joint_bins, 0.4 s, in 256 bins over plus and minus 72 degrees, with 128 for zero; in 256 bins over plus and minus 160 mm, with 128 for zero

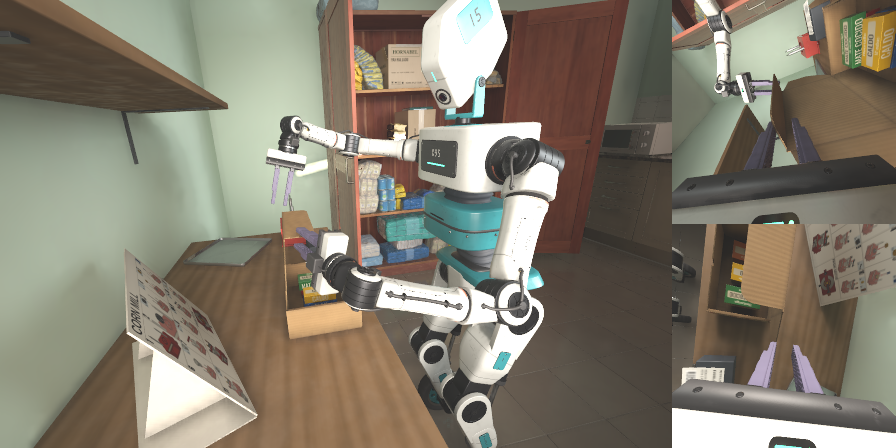R joints 97 38 -78 76 -90 87 -53, 611 -200 1074, 27 19 -94, 96 0 28, 29. L joints 24 22 -3 85 110 -69 7, 564 117 1043, 34 -94 7, 22 0 -98, 30. Torso joints 374. Base. Camera 595 823 1296, -16 -94 -30, -98 19 -6

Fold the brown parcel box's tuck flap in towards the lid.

128 128 128 128 128 128 128 58 132 136 122 135 124 132 166 35 128 128 128 128
